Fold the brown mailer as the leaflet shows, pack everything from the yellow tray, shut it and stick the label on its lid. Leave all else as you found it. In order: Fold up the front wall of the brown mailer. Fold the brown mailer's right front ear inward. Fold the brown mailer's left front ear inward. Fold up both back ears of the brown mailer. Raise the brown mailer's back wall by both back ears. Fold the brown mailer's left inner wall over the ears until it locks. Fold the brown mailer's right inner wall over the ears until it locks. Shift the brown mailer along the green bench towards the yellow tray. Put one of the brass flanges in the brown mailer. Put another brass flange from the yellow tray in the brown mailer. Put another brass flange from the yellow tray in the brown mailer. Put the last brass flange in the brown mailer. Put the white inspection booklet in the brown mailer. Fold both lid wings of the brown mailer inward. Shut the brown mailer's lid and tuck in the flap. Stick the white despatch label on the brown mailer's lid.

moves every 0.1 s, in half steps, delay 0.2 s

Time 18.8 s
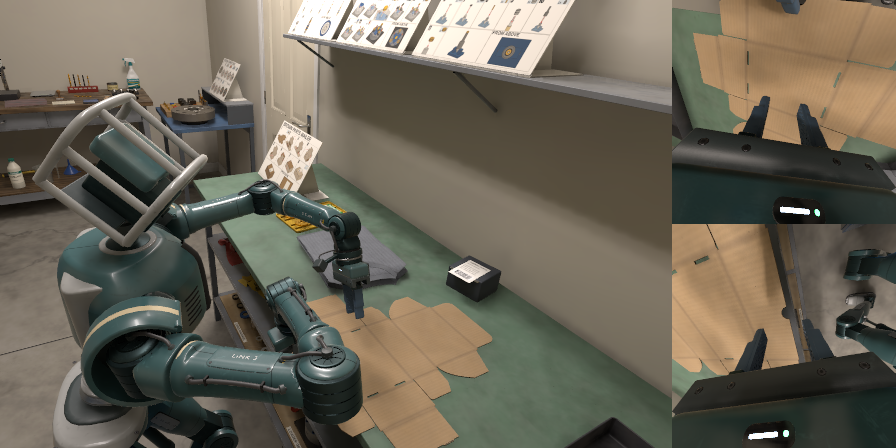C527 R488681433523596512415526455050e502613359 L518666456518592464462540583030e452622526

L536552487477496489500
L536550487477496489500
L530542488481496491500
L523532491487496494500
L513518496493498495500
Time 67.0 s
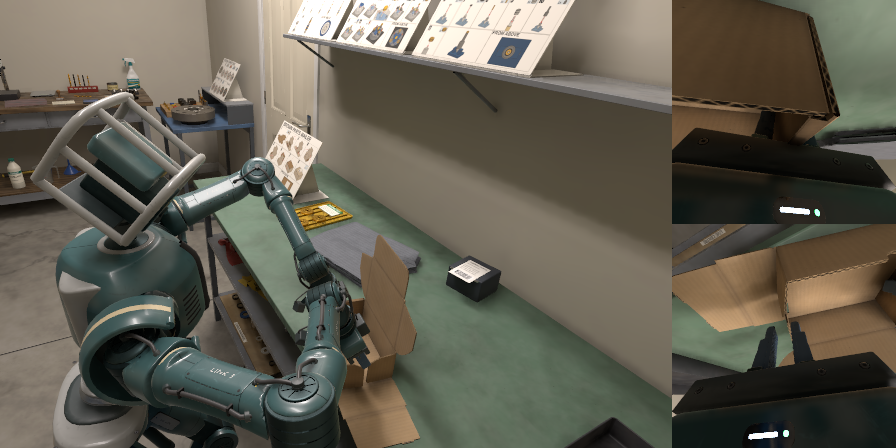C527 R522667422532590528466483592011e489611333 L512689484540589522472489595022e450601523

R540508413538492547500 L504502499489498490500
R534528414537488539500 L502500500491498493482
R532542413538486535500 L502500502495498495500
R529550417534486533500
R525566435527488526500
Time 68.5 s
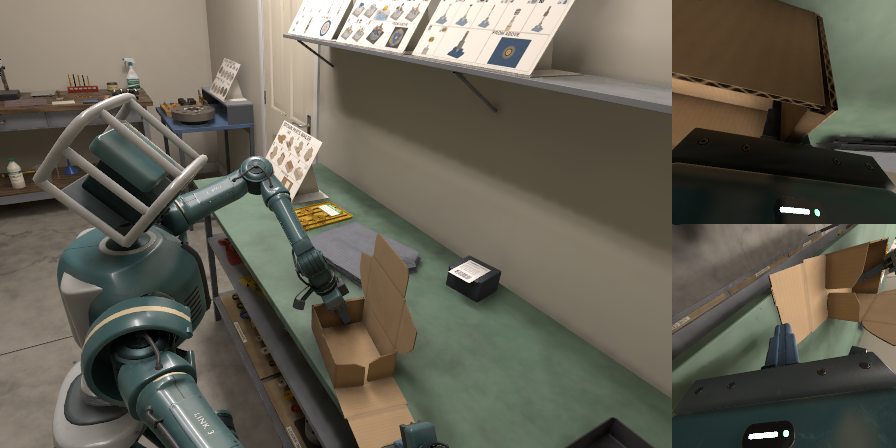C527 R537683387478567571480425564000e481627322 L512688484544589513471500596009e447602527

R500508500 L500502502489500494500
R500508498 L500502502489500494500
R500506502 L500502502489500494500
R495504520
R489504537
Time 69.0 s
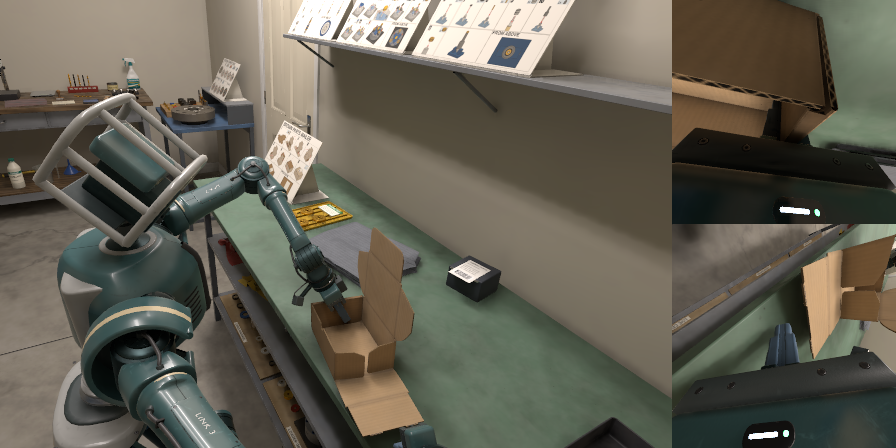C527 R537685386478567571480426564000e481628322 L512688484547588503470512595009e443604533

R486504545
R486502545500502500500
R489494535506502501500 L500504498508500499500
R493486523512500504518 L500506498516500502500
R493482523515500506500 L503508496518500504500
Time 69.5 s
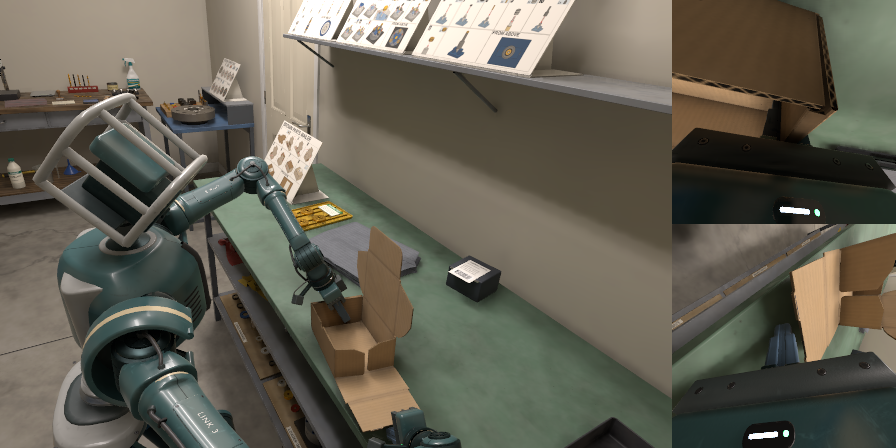C527 R534686397479567572481425564000e483628323 L512688484548588502470514595009e443604534

R490478533515500506536 L503508496518500502500
R489476539510500503500
R489476539504500501534 L500508498504500499500
R488470541e505488505
R486464547500500500526e509480507
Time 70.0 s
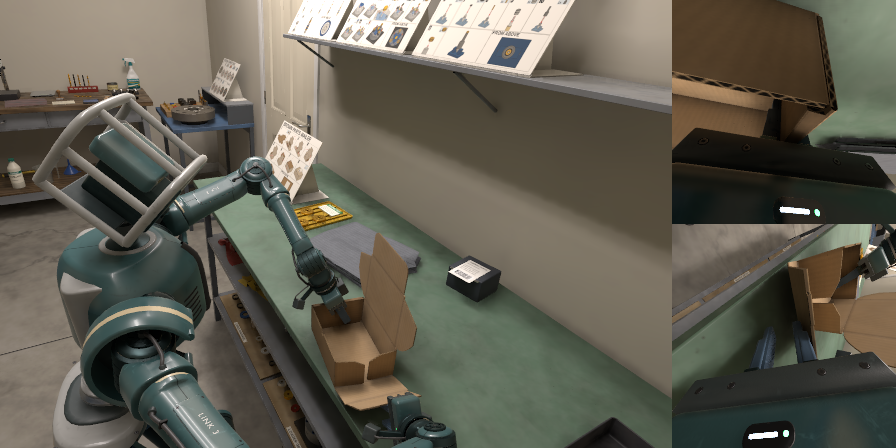C527 R531681404477558578484418555030e483629324 L512688484544589513470501595009e447602528

R484460556
R481462564
R478468574
R477474578500500498500
R485482569499508494500
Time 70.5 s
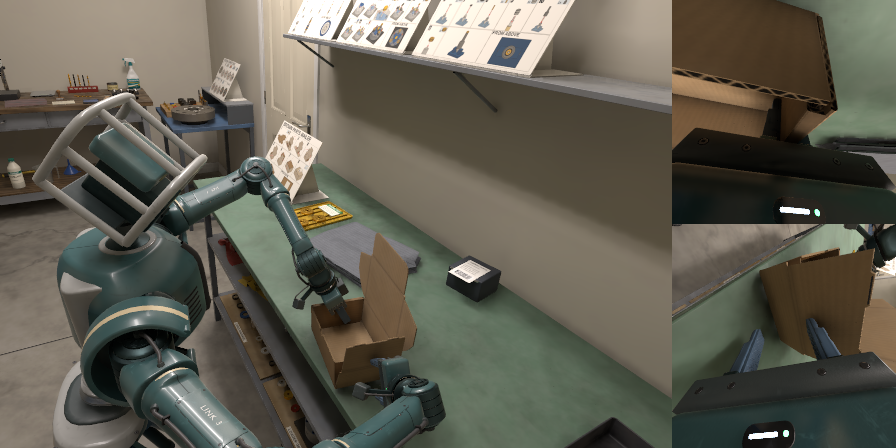C527 R527671419477558578484418555060e485625326 L512688484544589513470501595009e447602528

R493492556496514487519
R498514544486516482500
R501536536477514479517e518466529
R503544525471512478500 Le505496491
R504538515468510480497
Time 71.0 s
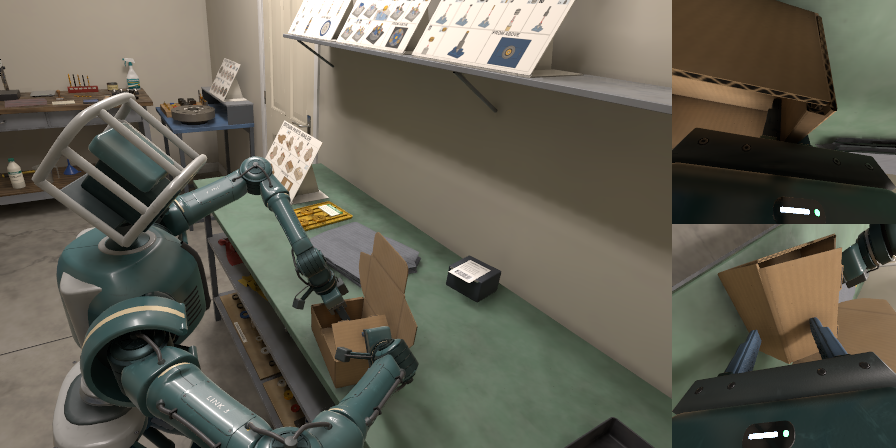C527 R524670435490565575481424563074e489622331 L512688484544589513470501595009e447602528

R505528507466510479500
R507524505463508477493
R508522503463506475500
R510524501463506475490e519470557
R510524499465506475491e517480555
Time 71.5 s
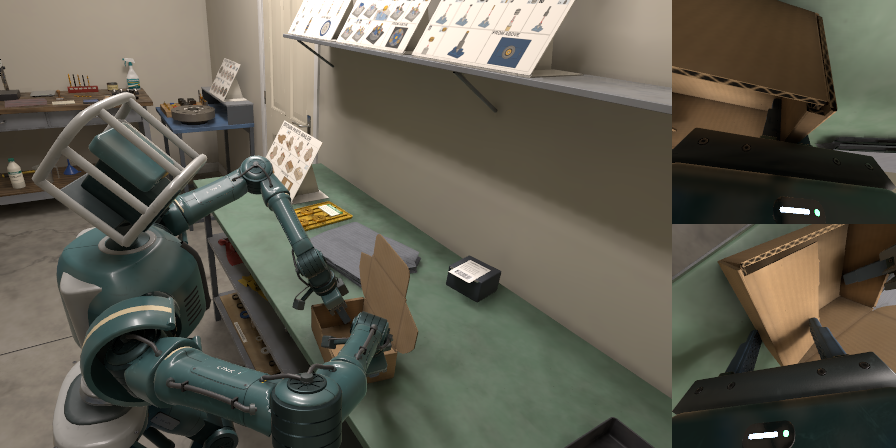C527 R525678438511585552474452584067e494609341 L512688484544589514470500595009e447601527

R510522497465506475490e517486555
R511522493467504475487
R512520489473502478478e512498544
R513516490479502479500e508500527
R514510488486500482490
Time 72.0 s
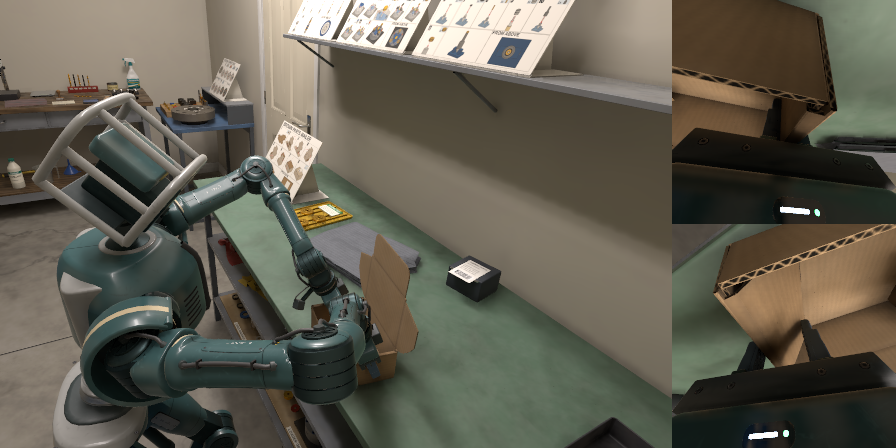C527 R527683437534591522471488595042e498603356 L512688484544589514470500595009e447601527

R512506487494500487490
R510504483497502494481e502514488
R510502485498502498500e500512486
R510498489496502497490
R507494493496502499490 L500508500
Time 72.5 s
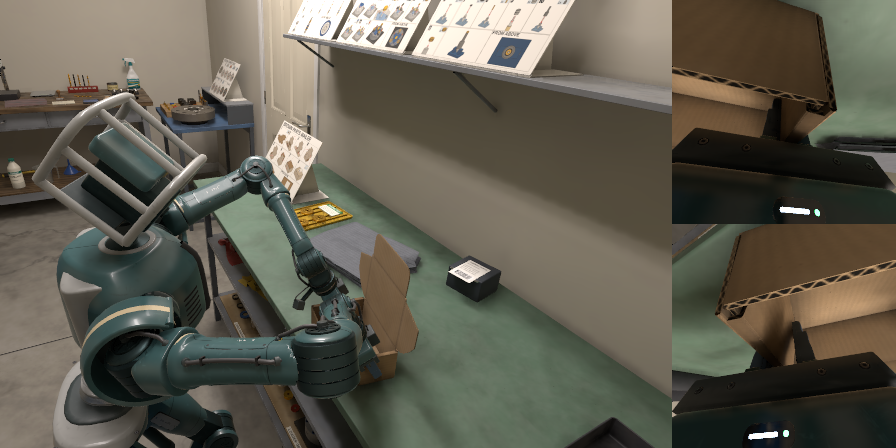C527 R529684434544588516470498595019e499604358 L512688484544589514469500595009e447601527

R507492495
hold
hold
hold
hold
R503500496498502500490
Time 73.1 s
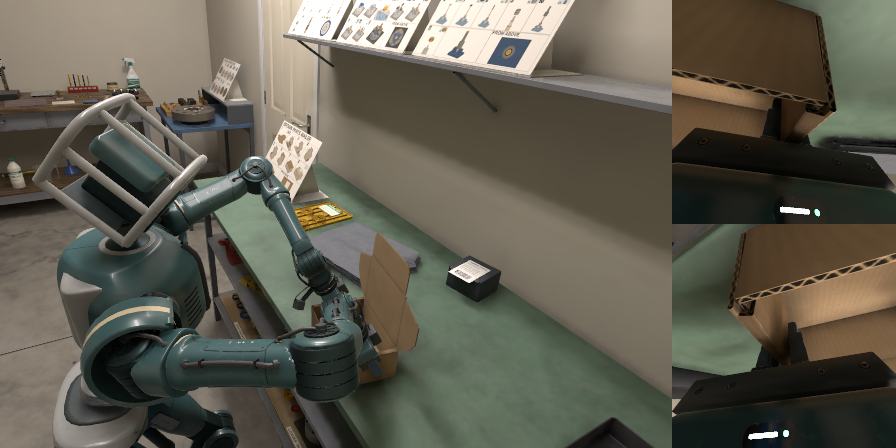C527 R530683434544588515470499596013e499603358 L512688484544589513469501595009e447601527

hold
R502500498500502500496
hold
hold
R502520502500500500500
R502542502
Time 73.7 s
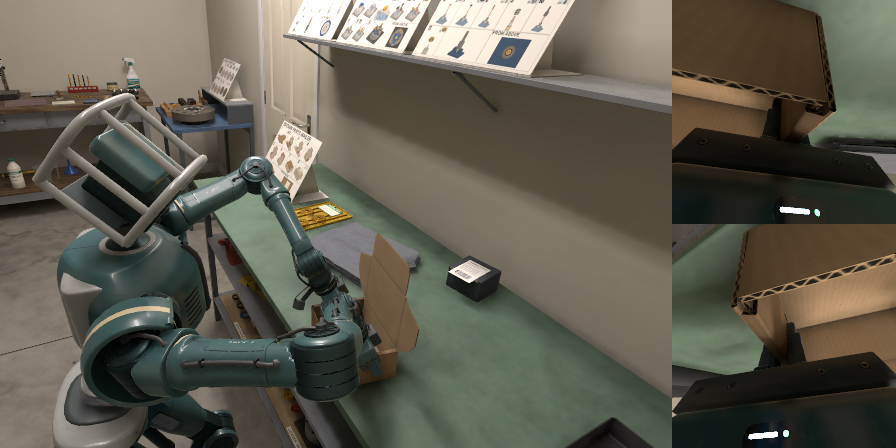C527 R530683433545588514471500596009e499603358 L512688484544589514470501595009e447601527

R500546500
R500544498
R500536498
R501532496496502501512
R501532494484502496500
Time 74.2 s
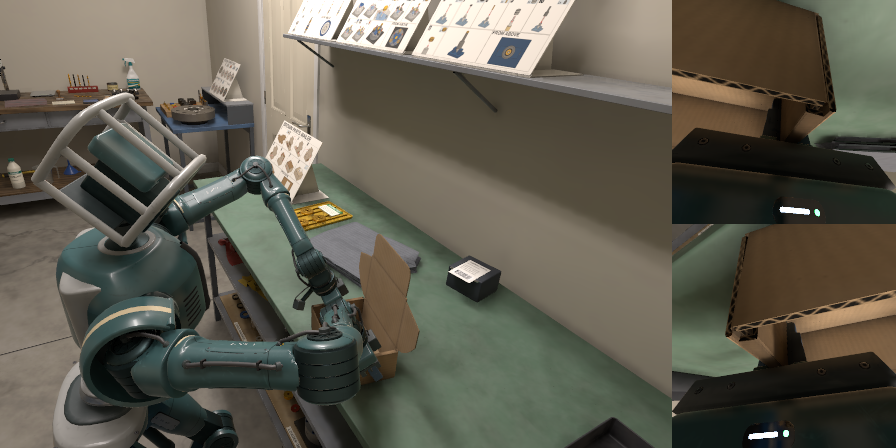C527 R530687434546588515470500595010e500606359 L512688484544589515469499595009e447601526

R503528492473502490500e513516540
R503530496479502491500e514526534
R502532500e509520521
hold
R502530502499504496500
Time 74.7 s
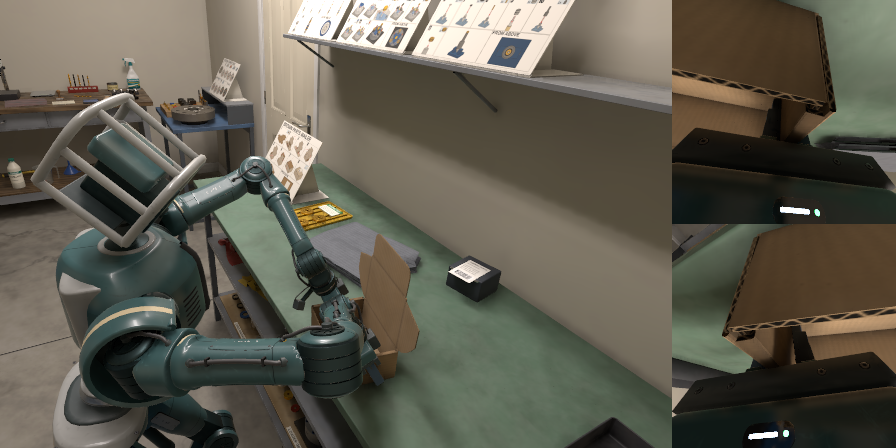C527 R530687432547588504470512595022e501607363 L512688484544589515469499595009e447601527

R501516504506504497500
R501502506512504500500
R501500504510502499500
R502500502504502497500
hold
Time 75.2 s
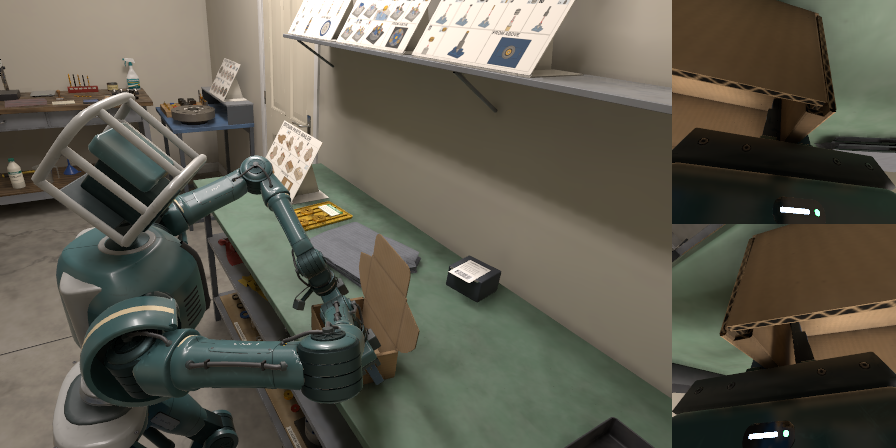C527 R530687433545589508470506595022e501608361 L512688484544589515469499595009e447601527

hold
R501500504504498501494
R503496506510496501500
R503496504508498501500
hold
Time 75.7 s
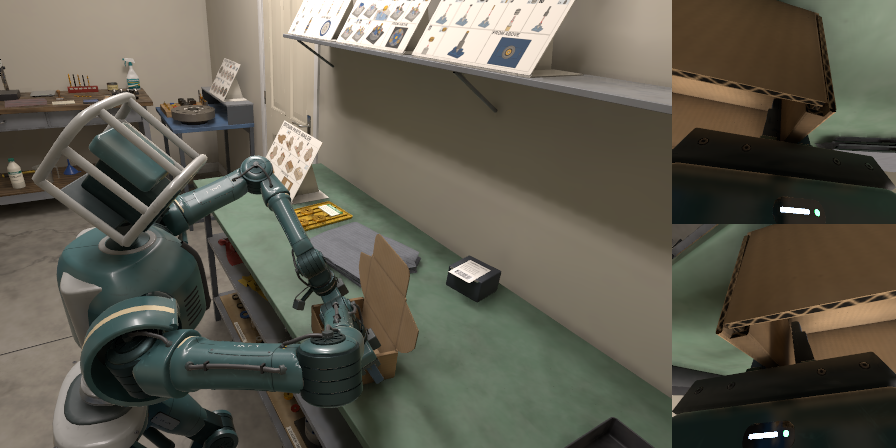C527 R530687433546588511470504595020e501608359 L512688484544589515469499595009e447601527

hold
R502502500500500500484
hold
hold
hold
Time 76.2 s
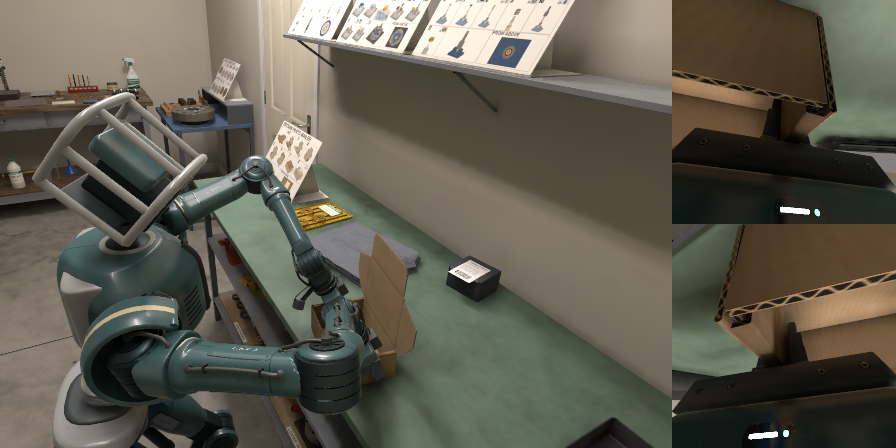C527 R531686434545588514470500595009e500609357 L512688484544589514470500595009e447601527

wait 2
R499496504 L500504500
R498478512500498500500 L499484508
R499458524500496502500 L498462518500500498500
R500460546502492502500e502480533 L493462537500496500500
R501480567502490502500e507486551 L490480557500494500500
R503494583502488500500e510496564 L488494571500492498500
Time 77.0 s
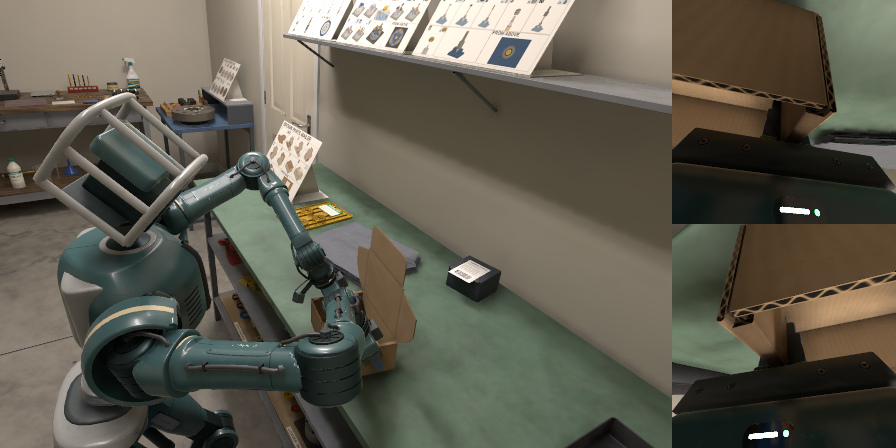C527 R531680437545588514468501595009e500606359 L511683487544589514469500595009e445599529

R501498583502488500500 L488498571500492498500
R499498552 L492498543
R497500520
R500500502504498503500 L503498496502500500500
hold
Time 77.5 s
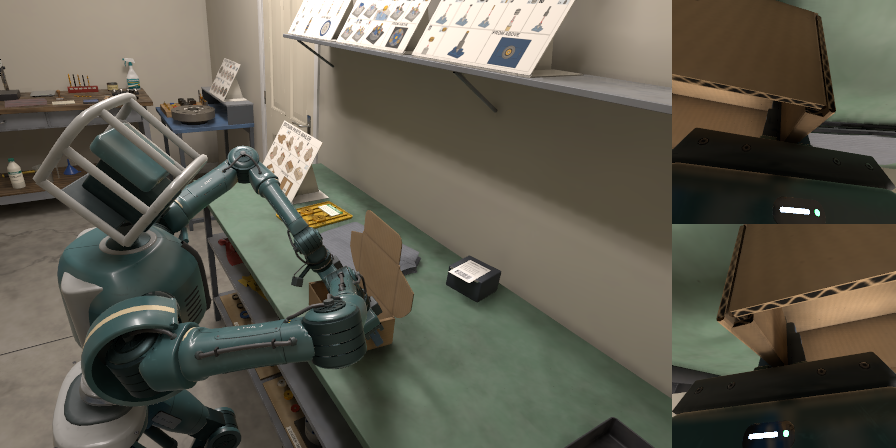C527 R531679454544588517462501592009e502605374 L508682502543588517462501593009e436598538

R498500502
L502500498
B500503498
B499507493
B498512488
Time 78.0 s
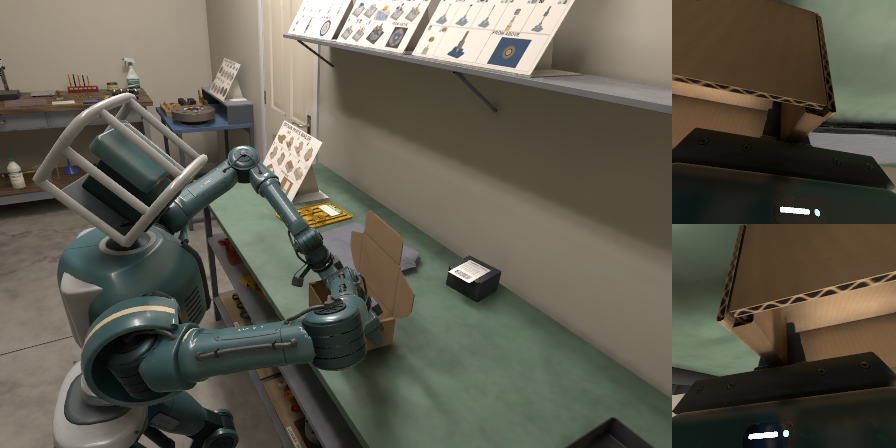C527 R532679454544588517462501592009e502606374 L509681502543589518462500593009e436598538

B498517484
B498522480
B498526476
B498529472
B497532469
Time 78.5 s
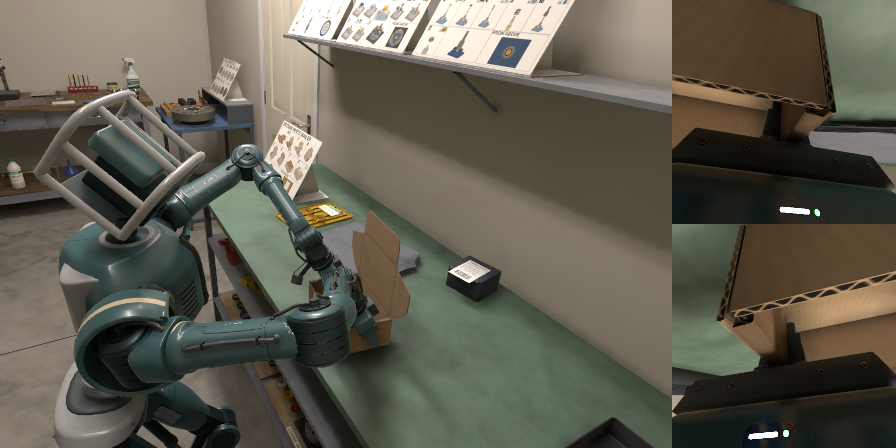C527 R529679454545588515467501594009e496606375 L509681503544589515467500594009e438598542

B497534467
B497536466
B497537465
B497537464
B497537465
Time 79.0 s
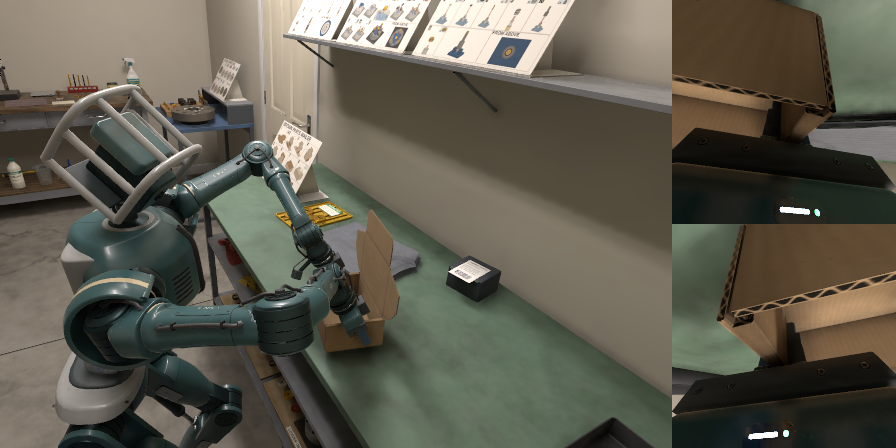C527 R524679454546588510479501598009e483606380 L510681506545589510479500598009e444598552

B497535466
B497534468
B498532470
B498529472
B498525476
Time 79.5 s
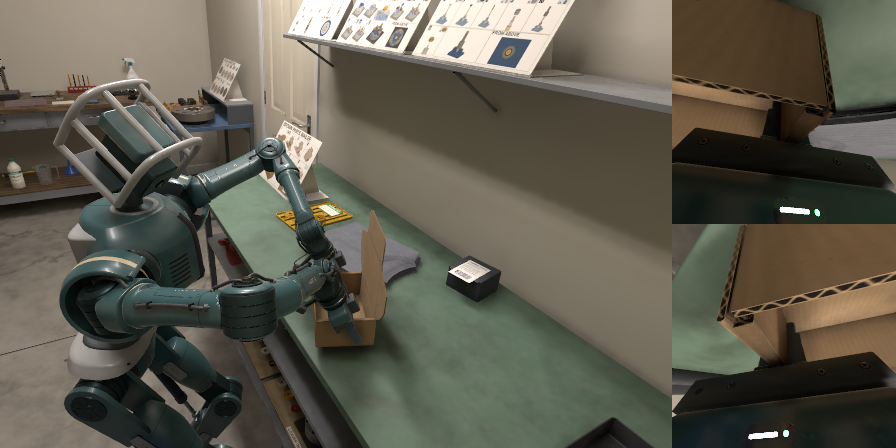C527 R519679455547588504491501600009e468606387 L511681508546589504492500600009e452598563

B498521479
B498517484
B498512489
B499507494
hold
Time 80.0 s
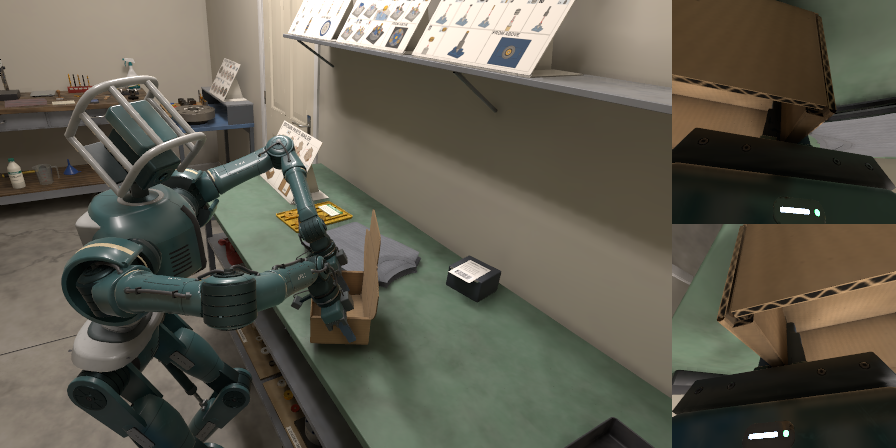C527 R516679456547588500499501600009e459606393 L512681509546589500499500600009e458598569

hold
hold
hold
R497512504 L501514496
R498526502 L501526496
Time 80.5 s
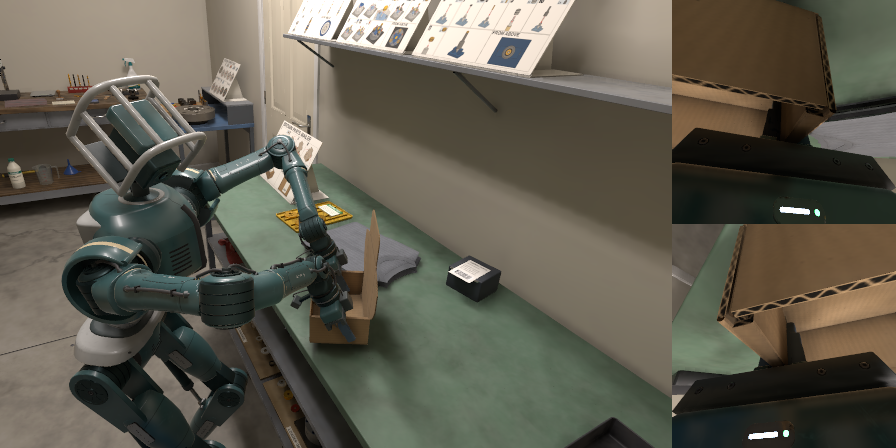C527 R515679456547588499500501600009e458606394 L512681510546589500500500600009e459598570

R500528502 L501528496
R498524502 L501524496e508526503
R498518502 L501520496e507530507
R497516504502498500521 L503516496498502498521e505524507
R497510504 L501510496e504516503
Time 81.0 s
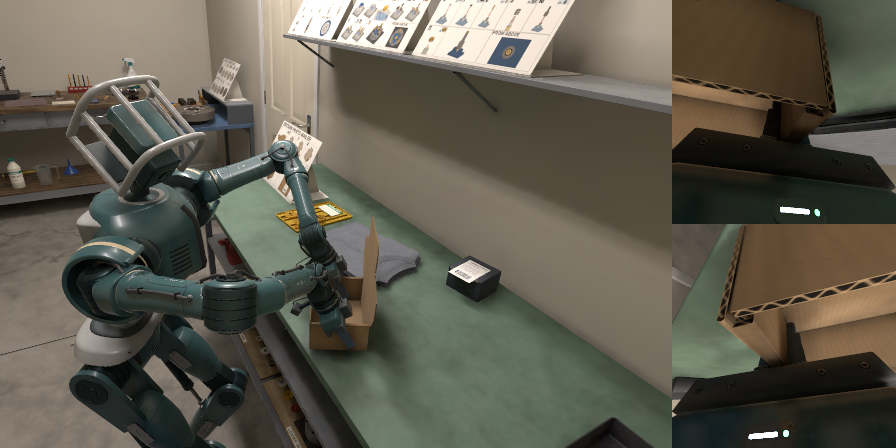C527 R515685456547588499500501600009e459609394 L512687510546589500500500600009e461602570

Le502510500
hold
hold
hold
hold
hold
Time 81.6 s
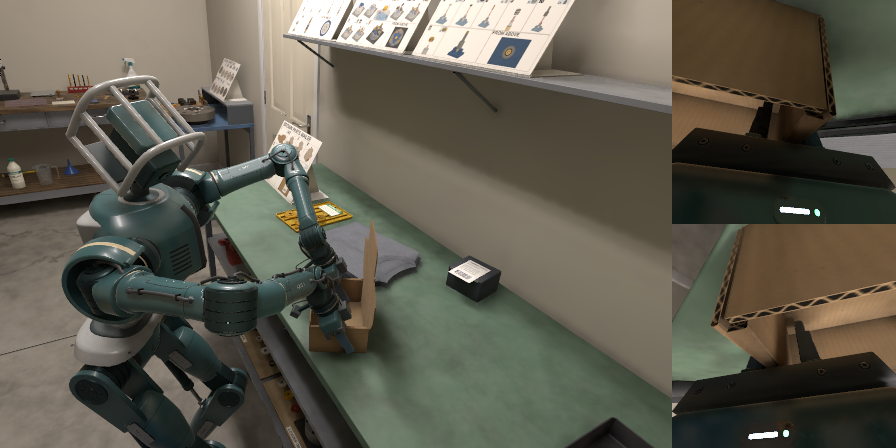C527 R515687457547588501499500600030e459610394 L512688509546589499501501600030e461605571

hold
hold
R500500498
hold
R500500498
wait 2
R482464500 L482472502
R464428499e478452481 L464436501
R454410500 L456412500
R458418498500498500510 L455416502500500500540
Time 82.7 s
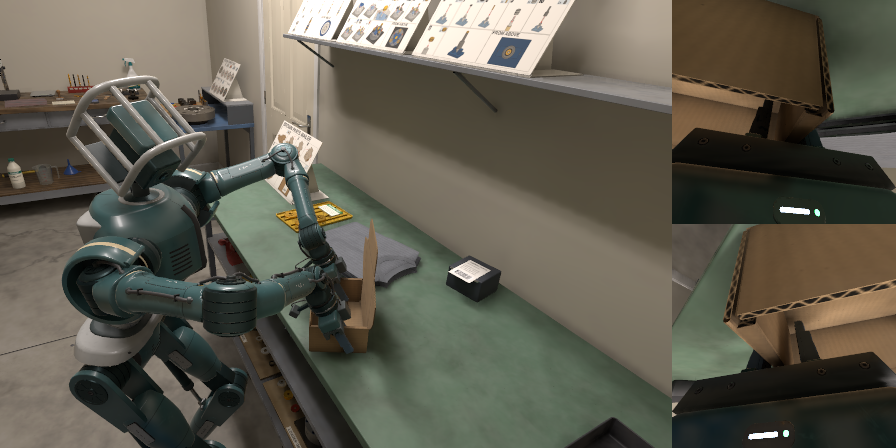C527 R513684456547588501499500600030e458608393 L511686509546589499501501600030e460603572

R484444484504476499500 L468440512501500506540
R510468471509452495500 L482462526501500510540
R521482462511440493500 L488474531500500514536
R521482462511438493500e449528429 L488476533500498514500
R521480462511438493500 L487476535500498512500
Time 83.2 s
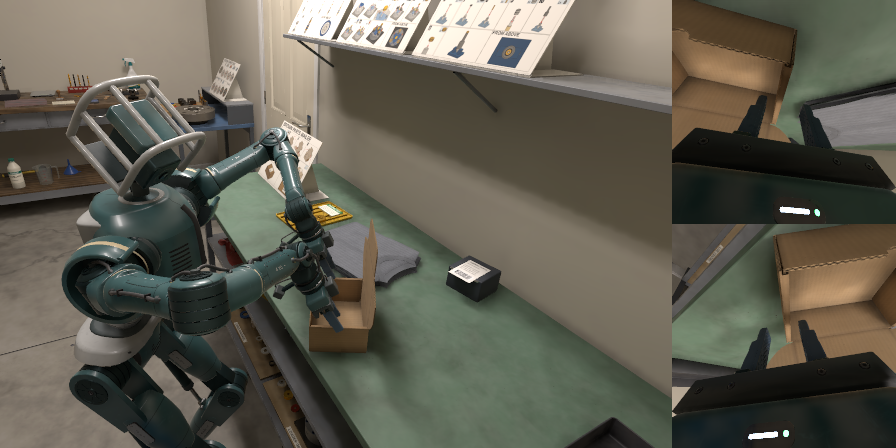C527 R507666453548587512481497598040e448601381 L501668512544590499501501600051e453594579

R519480460511438493500 L487478539500498512500
R517482460511438491500 L485484552498496512500e467498538
R517480462511438491500 L481492568499492510500
R515480462509438491500 L474500589499486506500
R515480462509436493500 L472508603499484504500
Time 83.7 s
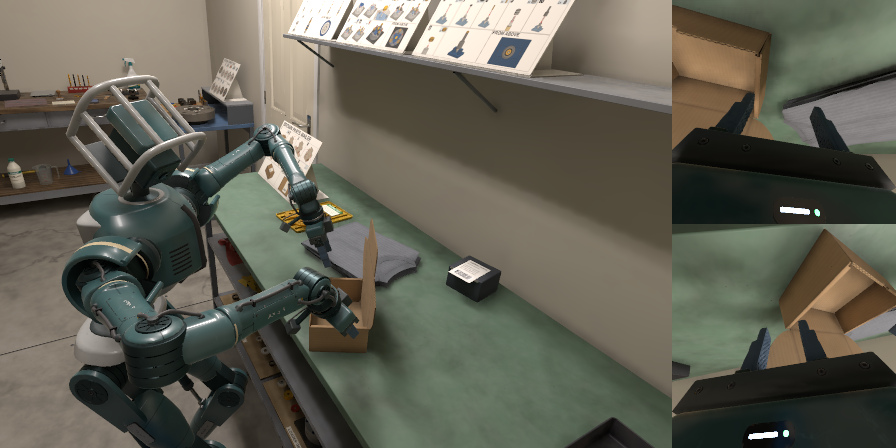C527 R513660441534580549427490567040e437613366 L497662525532595499498501600078e443594591

R514480459511436493500 L471510611500482502500
R515480462511438493500 L469510611499482504500
R524484471509446493500 L469510611499482504500
R536488485509456493500 L469510611501482504500
R548494502504472497500e563496575 L471510613502482502500
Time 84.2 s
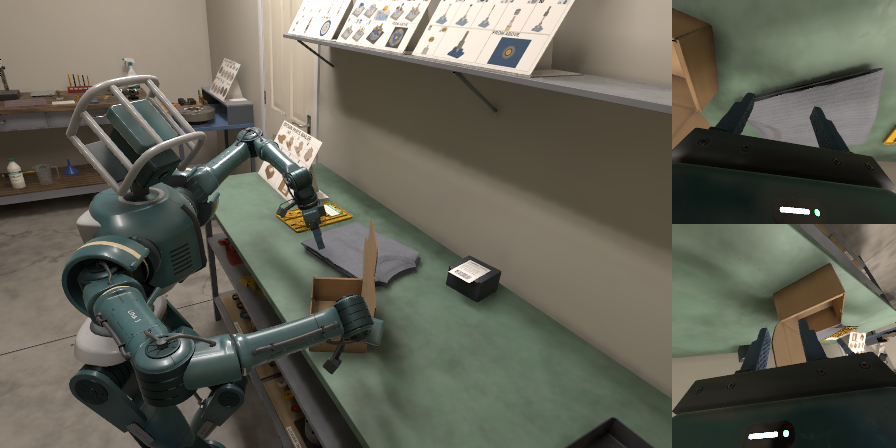C527 R516655432508574567403491521040e442620369 L490663550529596502484502599078e427603607

R554498517502488498500 L471510611500482502500
R536498515500496498500 L471510611499482504500
R513500506 L469508611501480504500
L469506611501480504500
L471508613499482504500
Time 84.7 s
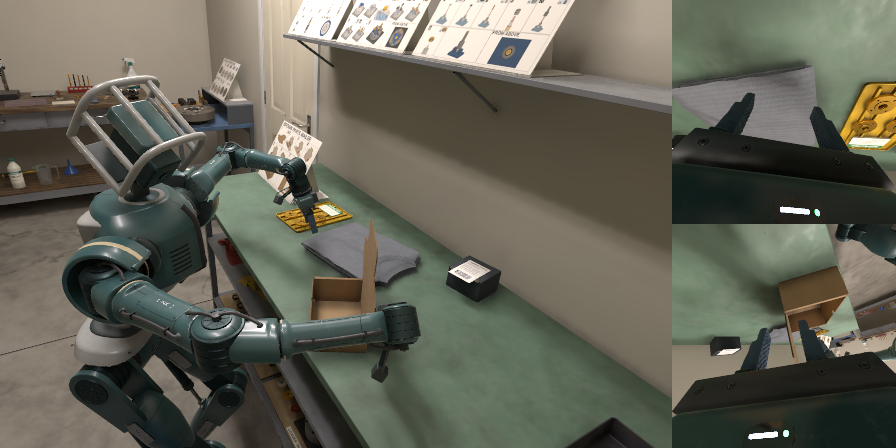C527 R527653432494570571400494497040e456620386 L481666583525597506467503594078e401624617

L471510613500482502500
L471510611502482502500
L472512607501482504500e468530496
L475518600501484504500e478526495
L484532577502488502500
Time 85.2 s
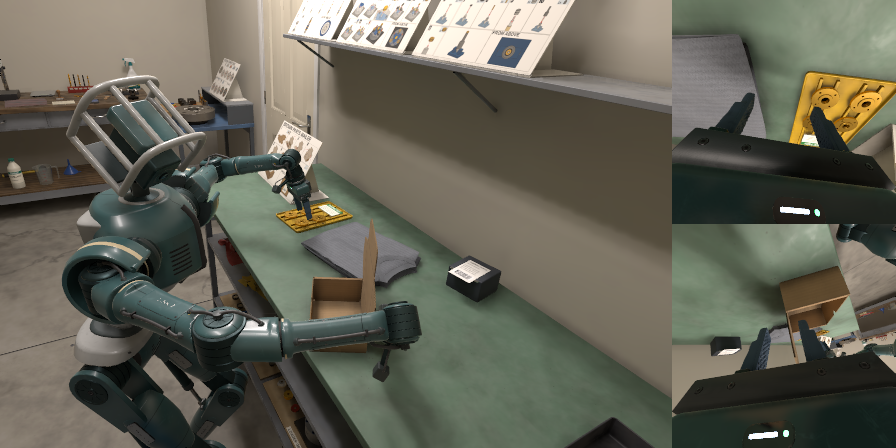C527 R527653432494570571400494497040e456620386 L473668610521597509452502588078e390633617

L491540549502492500500
L497528526
L501508510500498500500
hold
hold
